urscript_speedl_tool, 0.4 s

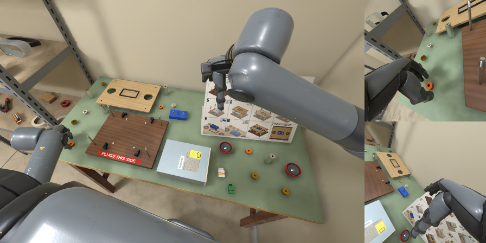R 93 325 356, 1 100 0, -19 1 98, 96, tips 17 -13 122, 29 106 123, 6 107 125, -18 107 121. L -509 637 364, 1 100 -1, 44 -1 -90, 37, tips 17 -19 124, 26 -73 125, 6 -74 125, -13 -40 67. Base. Camera 1493, 0 80 60, 100 0 0

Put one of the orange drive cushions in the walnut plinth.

speedl(in_tool([0.000, 0.000, 0.000, 0.00, 0.00, 0.00]), a=5) # right
rq_move(0) # right
set_thumb([0.000, 0.000, 0.000]) # right
set_index([0.000, 0.000, 0.000]) # right
set_middle([0.000, 0.000, 0.000]) # right
set_ring([0.000, 0.000, 0.000]) # right
speedl(in_tool([0.002, -0.009, 0.042, 0.00, 0.00, 0.00]), a=5) # left
rq_move(155) # left
set_thumb([0.000, 0.000, 0.000]) # left
set_index([0.000, 0.000, 0.000]) # left
set_middle([0.000, 0.000, 0.000]) # left
set_ring([0.000, 0.000, 0.000]) # left
set_base([0.000, 0.000, 0.000])
